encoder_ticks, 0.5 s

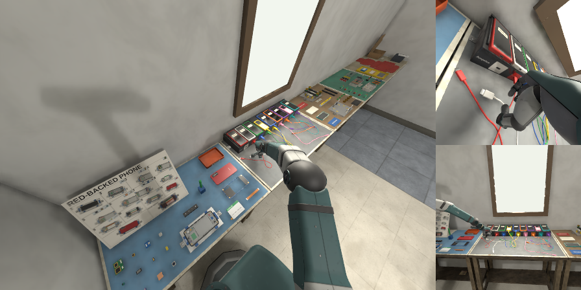R joints -46 66 66 9 -15, 562 528 43, 14 -8 -99, 53 85 1, 13, tips 18 27 106, 17 67 108, 6 43 74. Torso joints 698. Base. Head 52 50. Camera -12 234 825, 40 51 -77, 79 -62 0
1525,2804,2800,2151,1874,13,18,27,106,17,67,108,6,43,74,698,0,0,2048,2640,2617

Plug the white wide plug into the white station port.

1501,2813,2835,2047,1676,11,18,28,106,17,66,108,6,43,75,698,0,0,2048,2640,2617
